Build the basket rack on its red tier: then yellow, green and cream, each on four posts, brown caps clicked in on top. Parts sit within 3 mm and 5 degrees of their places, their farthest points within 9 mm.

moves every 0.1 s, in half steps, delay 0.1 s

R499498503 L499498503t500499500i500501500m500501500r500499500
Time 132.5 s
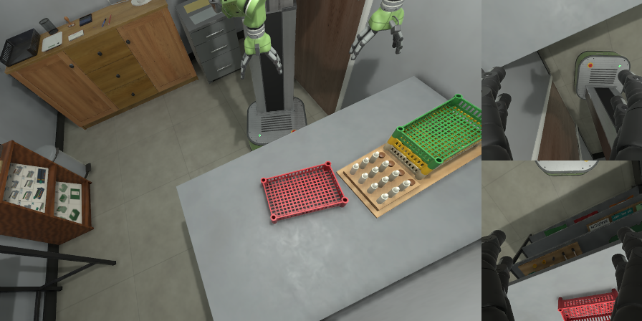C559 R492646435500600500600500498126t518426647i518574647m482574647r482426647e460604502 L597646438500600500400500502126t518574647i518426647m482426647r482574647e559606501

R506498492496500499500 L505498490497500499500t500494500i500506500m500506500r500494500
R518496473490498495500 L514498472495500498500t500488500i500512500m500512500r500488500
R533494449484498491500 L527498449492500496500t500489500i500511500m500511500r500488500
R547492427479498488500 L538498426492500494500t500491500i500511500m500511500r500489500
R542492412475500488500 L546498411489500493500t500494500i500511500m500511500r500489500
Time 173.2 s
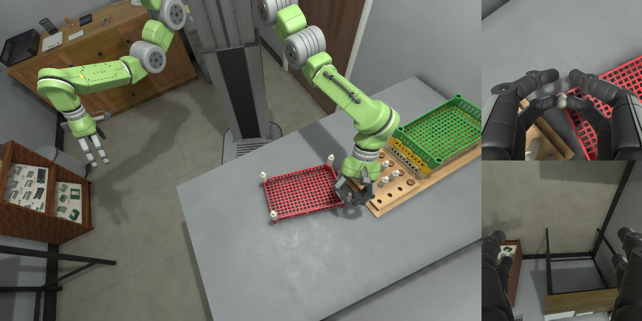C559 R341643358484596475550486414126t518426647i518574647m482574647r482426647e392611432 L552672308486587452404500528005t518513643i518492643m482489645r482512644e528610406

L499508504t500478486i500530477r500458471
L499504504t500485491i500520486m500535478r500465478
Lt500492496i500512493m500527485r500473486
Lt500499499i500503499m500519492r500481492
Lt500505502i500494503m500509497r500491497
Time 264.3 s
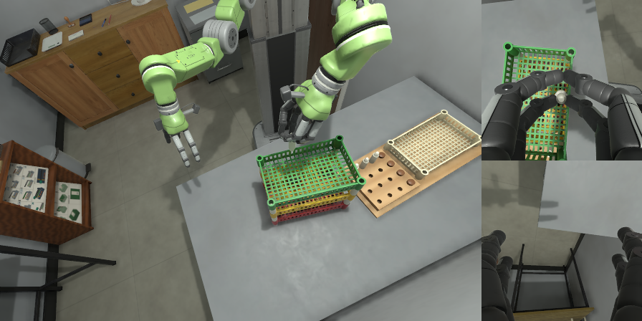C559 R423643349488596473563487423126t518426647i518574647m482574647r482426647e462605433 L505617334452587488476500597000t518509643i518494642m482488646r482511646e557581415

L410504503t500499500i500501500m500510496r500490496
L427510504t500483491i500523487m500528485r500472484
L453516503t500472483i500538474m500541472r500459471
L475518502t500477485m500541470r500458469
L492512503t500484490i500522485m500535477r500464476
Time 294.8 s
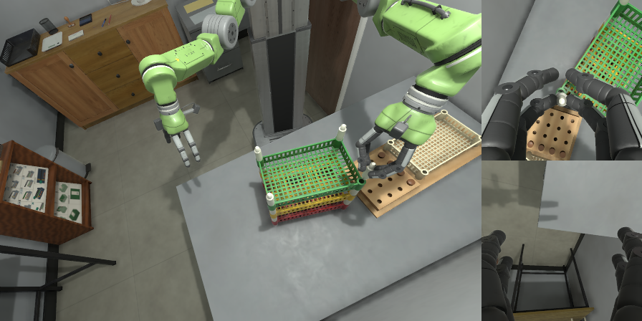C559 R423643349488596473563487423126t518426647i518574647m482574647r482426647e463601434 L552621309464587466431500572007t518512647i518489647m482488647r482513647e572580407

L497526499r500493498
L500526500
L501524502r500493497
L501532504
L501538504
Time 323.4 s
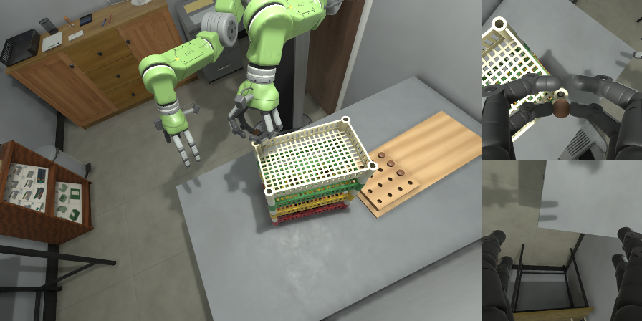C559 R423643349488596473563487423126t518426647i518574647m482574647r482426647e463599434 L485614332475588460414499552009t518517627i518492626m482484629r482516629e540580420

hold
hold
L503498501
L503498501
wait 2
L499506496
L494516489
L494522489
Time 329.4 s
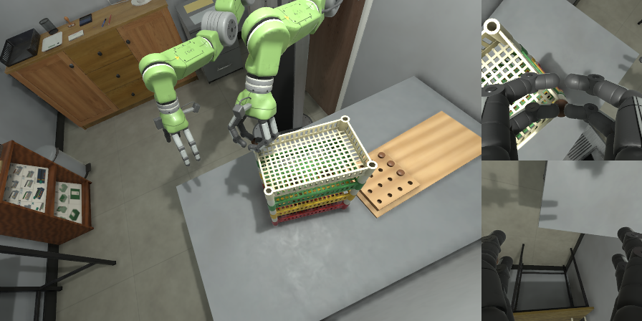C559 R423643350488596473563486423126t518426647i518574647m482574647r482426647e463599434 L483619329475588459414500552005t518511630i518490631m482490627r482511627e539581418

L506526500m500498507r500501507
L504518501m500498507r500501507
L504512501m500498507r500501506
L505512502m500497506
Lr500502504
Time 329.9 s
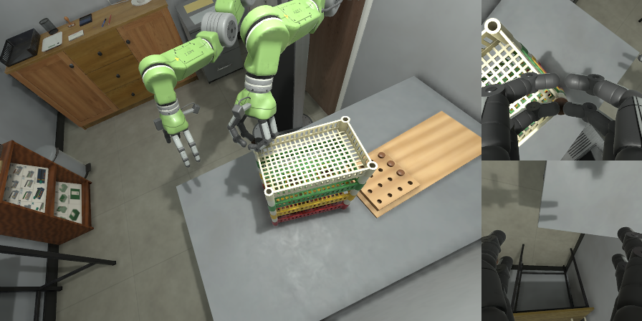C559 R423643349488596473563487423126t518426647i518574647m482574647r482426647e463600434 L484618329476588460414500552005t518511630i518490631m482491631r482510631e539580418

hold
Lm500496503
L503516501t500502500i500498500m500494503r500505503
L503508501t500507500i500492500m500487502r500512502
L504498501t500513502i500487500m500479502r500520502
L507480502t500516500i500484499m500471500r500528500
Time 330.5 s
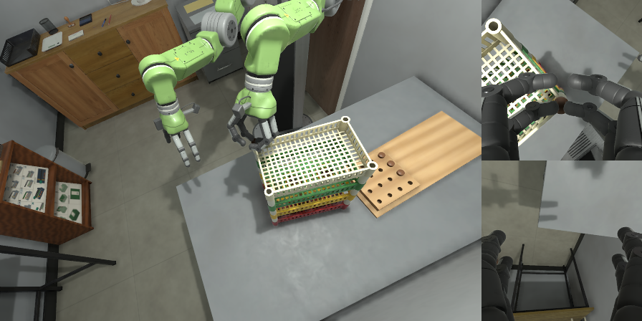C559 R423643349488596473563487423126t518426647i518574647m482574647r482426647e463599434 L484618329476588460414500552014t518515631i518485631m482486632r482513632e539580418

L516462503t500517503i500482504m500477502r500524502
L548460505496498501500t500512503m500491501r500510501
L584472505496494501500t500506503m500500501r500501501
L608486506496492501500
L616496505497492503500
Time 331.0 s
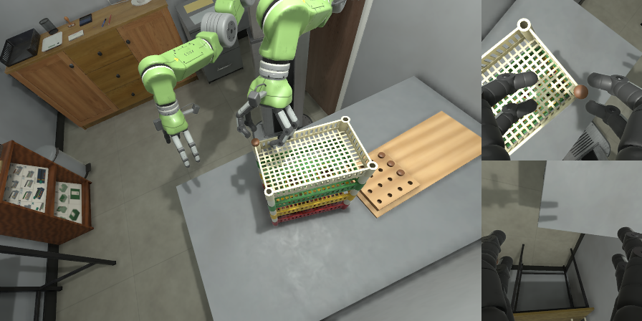C559 R422643349488596473563487423126t518426647i518574647m482574647r482426647e463599434 L492612329476588458414500550052t518535634i518466635m482463634r482537634e544579420

L620506504496494501500
L617508502496494501500r500499500
L617508502496492501500
L615506503496492501500
L618506504496492501500
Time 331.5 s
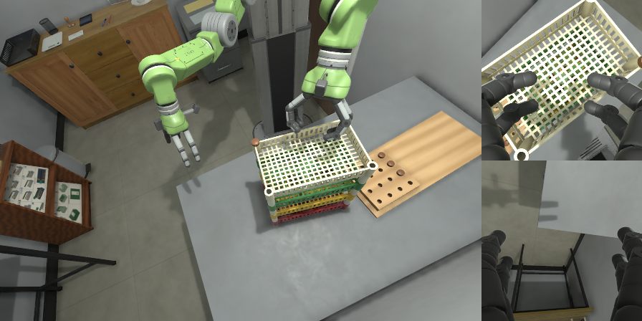C559 R423643349488596473563487423126t518426647i518574647m482574647r482426647e463599434 L525612330477585453410500544053t518535635i518465635m482464634r482535634e558586428

L618506504496492501500
L618508504496492501500
L617506502496492501500
L615508503496492501500
L615506503496492501500
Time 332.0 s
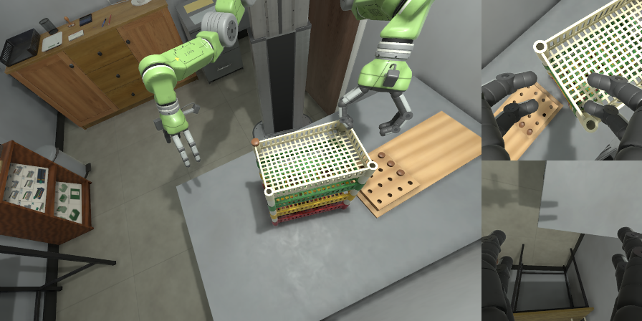C559 R423643349488596473563487423126t518426647i518574647m482574647r482426647e463599434 L555614330479583448408500538053t518535635i518465635m482464634r482535634e569589434

L616508505496492501500
L616508505494492500500
L611518504494492500500
L605534504496494501500
L590560503498494501500
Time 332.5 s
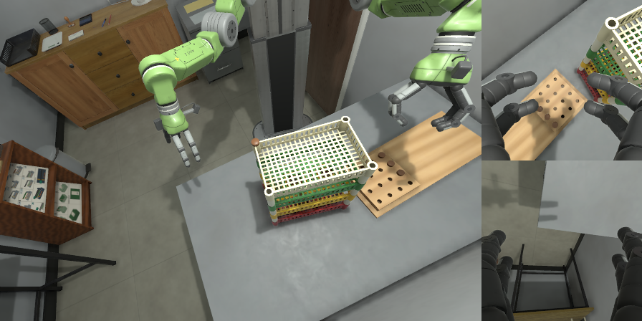C559 R423643349488596473563487423126t518426647i518574647m482574647r482426647e463599434 L581616330481581444405500533053t518535635i518465635m482464634r482535634e577591437

L571584503498494501500
L552600503
L539606502497496499500
L528612503
L520612504497498499500
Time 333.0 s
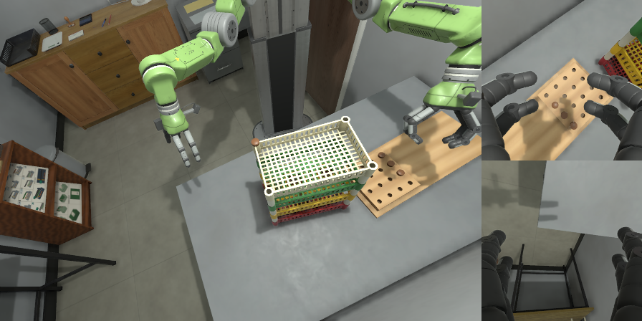C559 R423643349488596473563487423126t518426647i518574647m482574647r482426647e463599434 L599641330482580442404500529053t518535635i518465635m482464634r482535634e582599438

L516612503
L513614502498498501500
L508614504
L505610502
L503596501
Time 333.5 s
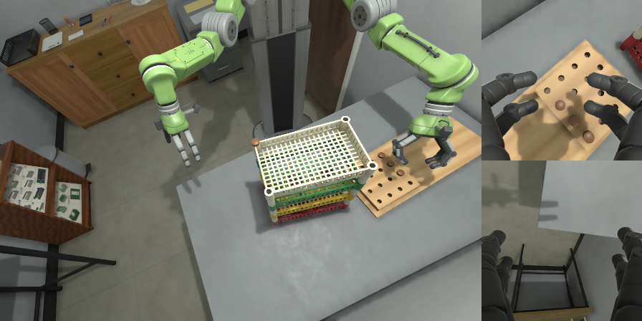C559 R423643349488596473563487423126t518426647i518574647m482574647r482426647e463599434 L603670331482579442404499528053t518535635i518465635m482464634r482535634e584609438

L501578502
L499556503
L499538503
L499518503
hold
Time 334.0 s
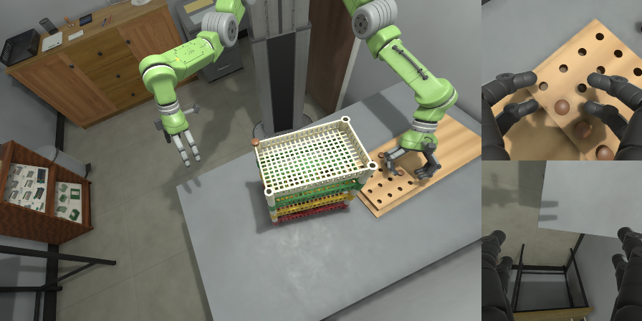C559 R423643349488596473563487423126t518426647i518574647m482574647r482426647e463599434 L603686331483579441404500528053t518535635i518465635m482464634r482535634e585614435

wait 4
L498498501
hold
hold
hold
L501512502t500495496i500505496m500507496r500494496
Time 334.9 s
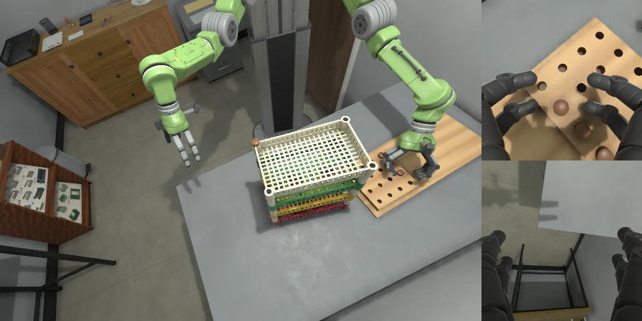C559 R423643349488596473563487423126t518426647i518574647m482574647r482426647e463599434 L603687331483579441404500528053t518535635i518465635m482464634r482535634e585614435

L501524502t500489496i500511496m500512496r500488496
L499526503t500490497i500511497m500512497r500488497
L499520503i500509499m500510499r500490499
Lt500497500i500511500m500512500r500488500
Lt500493500i500505500m500505500r500495500
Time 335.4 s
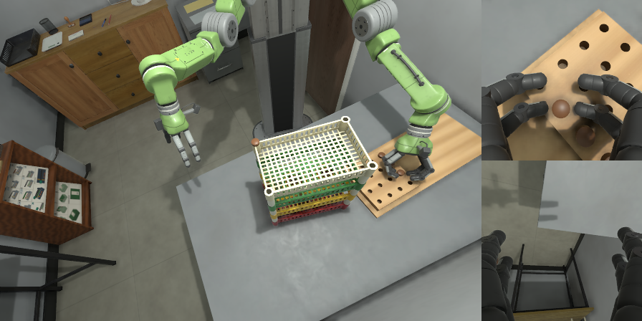C559 R423643349488596473563487423126t518426647i518574647m482574647r482426647e463599434 L603692331483579441404500528030t518524631i518478631m482478630r482522631e585615434

Lt500492500i500506500m500505500r500495500
L501500502t500502499i500502499m500502499r500498499
Lt500503498i500505497m500506497r500494497
Lt500500497i500508495m500509495r500491495
Lt500496497i500509495m500511494r500489494
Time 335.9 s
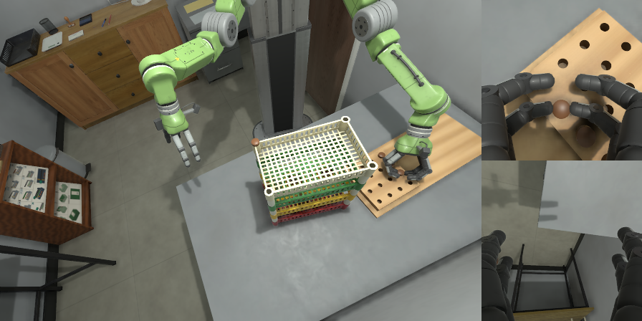C559 R423643349488596473563487423126t518426647i518574647m482574647r482426647e463599434 L603692331483579441404500528019t518521630i518486629m482483630r482517630e585615434

Li500506497
hold
hold
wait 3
L499496503
L499480503
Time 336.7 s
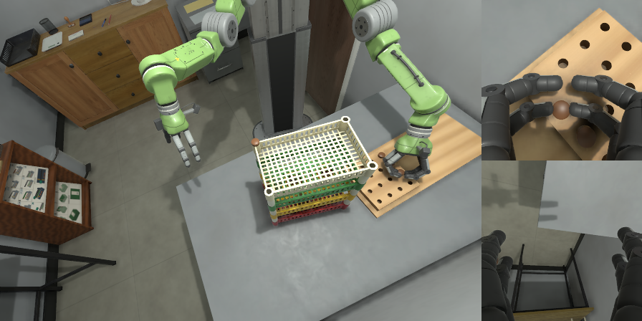C559 R423643349488596473563487423126t518426647i518574647m482574647r482426647e463599434 L603692331483579441404500528008t518517627i518493625m482484630r482516629e585615434

L499458503
L494430502
L486410503500502500500
L473396501
L460392499500504500500
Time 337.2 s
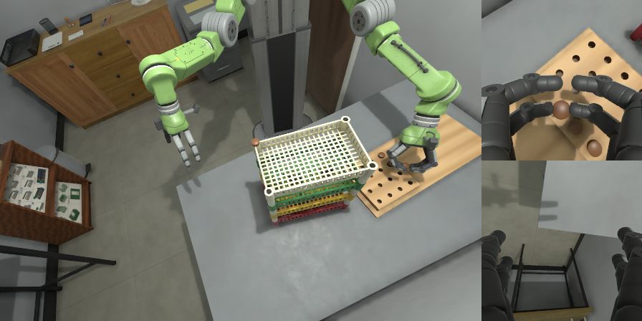C559 R423643349488596473563487423126t518426647i518574647m482574647r482426647e463599434 L601677331483579441404500528008t518517627i518493625m482484630r482516629e583612437

L449394498
L442396498500504500500
L437398500501506502500
L434400499501506502500
L432402500501506502500
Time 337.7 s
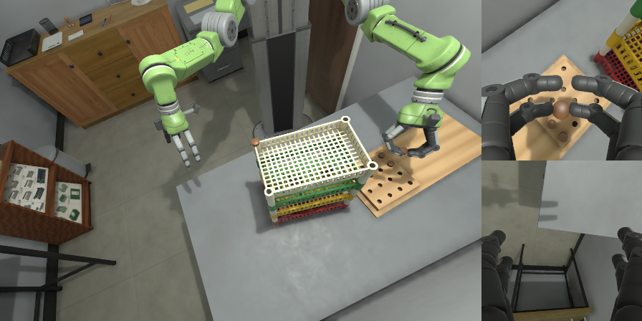C559 R423643349488596473563487423126t518426647i518574647m482574647r482426647e463599434 L589653330481579442405500531008t518517627i518493625m482484630r482516629e579605441

L430404499500506500500e485476493
Re499500498 L429404497500506500500e485486486
L427408495501506502500
L423410490501506502500
L420416487501506502500
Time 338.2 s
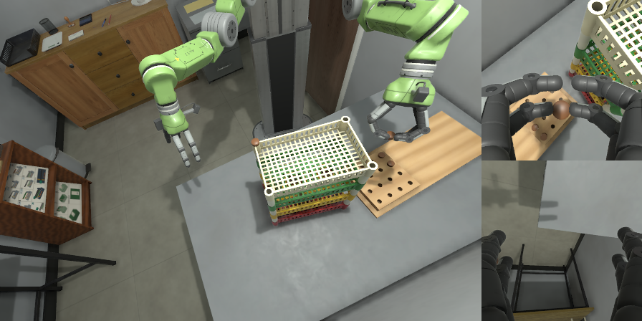C559 R423643349488596473563487423126t518426647i518574647m482574647r482426647e463599434 L571629329479579442406500535008t518517627i518493625m482484630r482516629e574599439

L415422485500508500500
L411428480500508500500
L405436475500508500500
L404444472499506503500
L400454467499506503500
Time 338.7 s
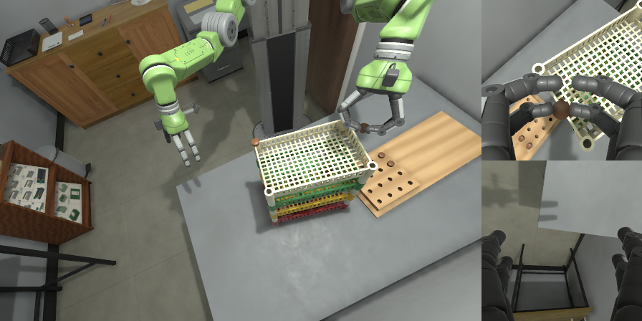C559 R423643349488596473563487423126t518426647i518574647m482574647r482426647e463599434 L548610324476579444409500541008t518517627i518493625m482484630r482516629e568589430

L399464463500508500500
L397472457500508500500
L398482455498508501500
L397492453498508501500
L398500450498506501500
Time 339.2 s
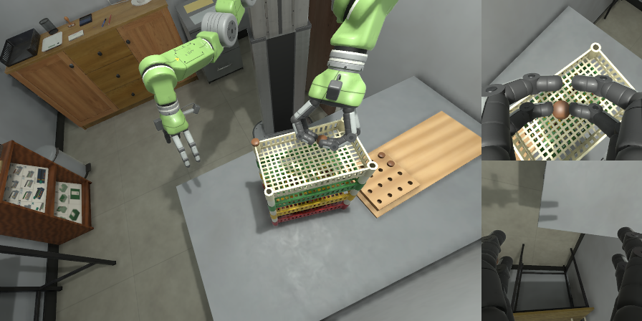C559 R423643349488596473563487423126t518426647i518574647m482574647r482426647e463599434 L519601312472579446412500547008t518517627i518493625m482484630r482516629e557580417

L402510449498506501500
L409522451498506501500
L425536460496506501500
L446544472
L472544486499502503500
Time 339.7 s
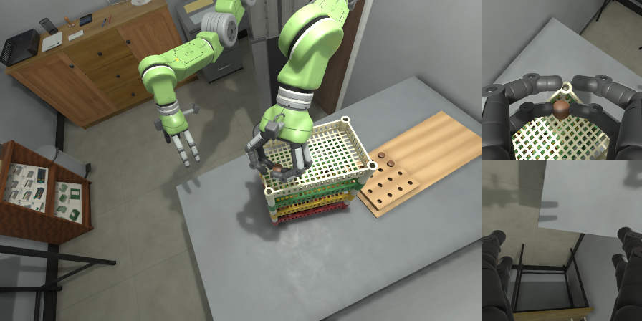C559 R422643349488596473563487423126t518426647i518574647m482574647r482426647e463599435 L495606299469579448414500551008t518517627i518493625m482484630r482516629e545570404

L492534494
L503522501
L505508502498500501500
L503500503
hold
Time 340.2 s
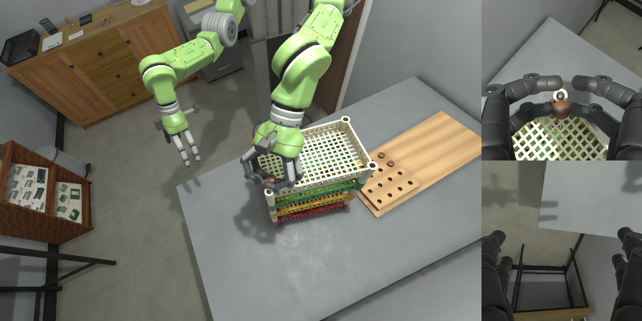C559 R423643349488596473563487423126t518426647i518574647m482574647r482426647e463599435 L493613298468579448414500552008t518517627i518493625m482484630r482516629e543572402

hold
hold
hold
L506498504
hold
hold
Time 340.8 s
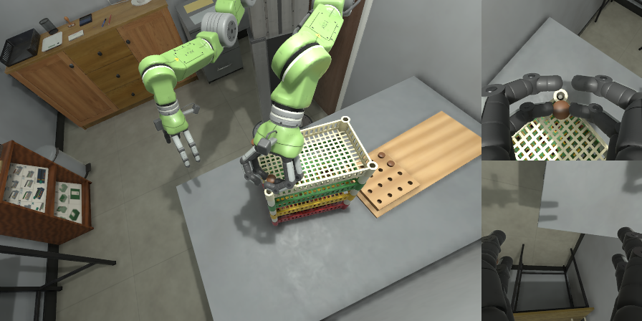C559 R422643349488596473563487423126t518426647i518574647m482574647r482426647e463599435 L493613298468579447414500552008t518517627i518493625m482484630r482516629e543572402

hold
L497504497
L492510488
L490514484
L490516484
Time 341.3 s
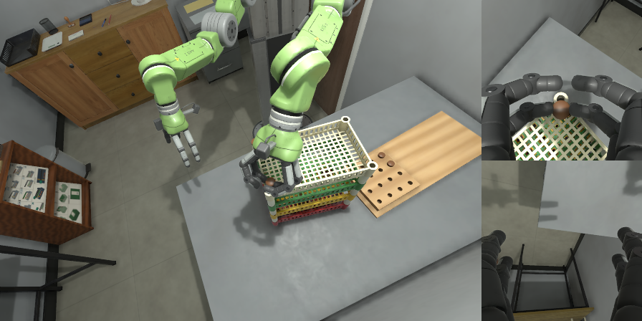C559 R423643349488596473563487423126t518426647i518574647m482574647r482426647e463599435 L492614297468579447415500552008t518517627i518493625m482484630r482516629e542572401

L495518491
L499516498
L503516503
L504512505
L503506503
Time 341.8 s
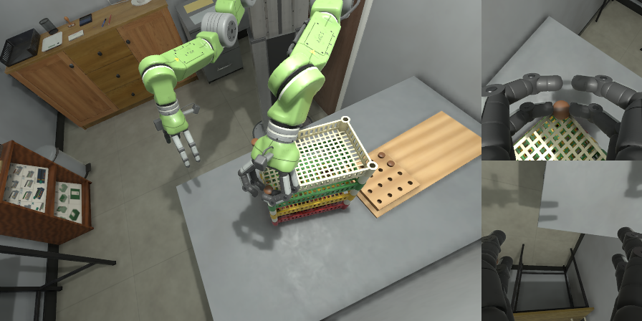C559 R423643349488596473563487423126t518426647i518574647m482574647r482426647e463599435 L490619294468579448414500552008t518517627i518493625m482484630r482516629e541571398

L501502504
hold
L501500504
Li500500501
Lt500501501i500496502m500506497r500494497
Lt500504503i500490504m500499500r500501500
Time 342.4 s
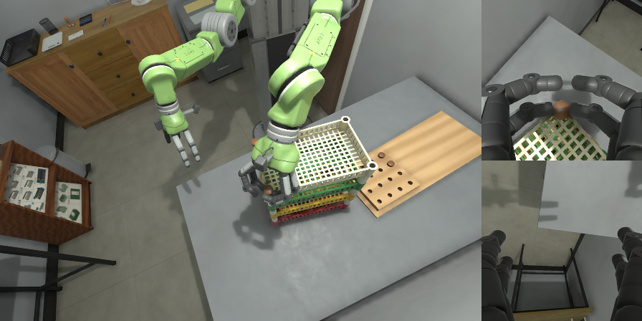C559 R423643349488596473563487423126t518426647i518574647m482574647r482426647e463599434 L490620294468579447414500552008t518517627i518493626m482484629r482516629e541571398

Lt500505503i500486504m500495501r500506501
Li500488503m500494501r500506501
Lt500502501m500494501r500506501
Lm500497501r500502501
hold
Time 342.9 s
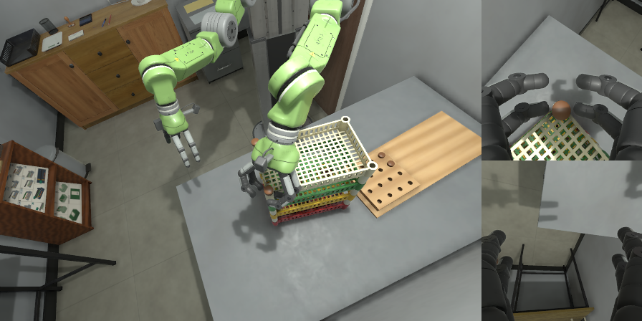C559 R422643349488596473563487423126t518426647i518574647m482574647r482426647e463599435 L490620294468579448414500552028t518522630i518478630m482477630r482523630e541572398

Lm500501500
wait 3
L503496503
L504488505
L504480505e499500498
Re499502496 L504478505e499504498
Re499498496 L504482505e499504496
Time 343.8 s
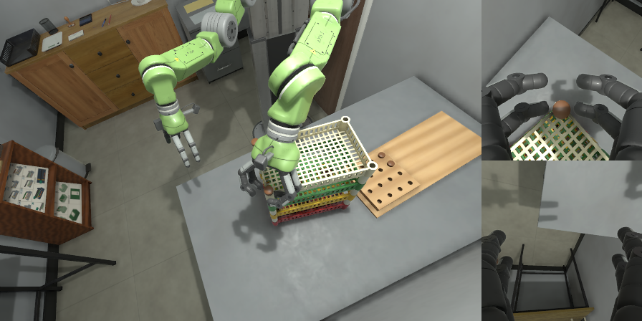C559 R422643349488596473563487423126t518426647i518574647m482574647r482426647e463600435 L490618294468579447414500552029t518522631i518478630m482478631r482523631e541571398

L504486505e501498497
Le499498498
L501498504
hold
Lt500497500i500503500m500503500r500497500
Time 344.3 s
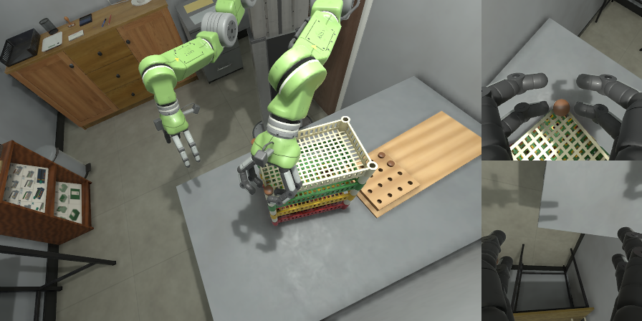C559 R423643349488596473563487423126t518426647i518574647m482574647r482426647e463599435 L491616294468579447414500552029t518522631i518478630m482478631r482523631e541572399

Lt500492500i500508500m500509500r500491500
Lt500494500i500506500m500506500r500494500
Lt500499499i500503498m500504498r500496498
Lt500502500i500502500m500502500r500498500
Lt500498500i500504500m500505500r500495500
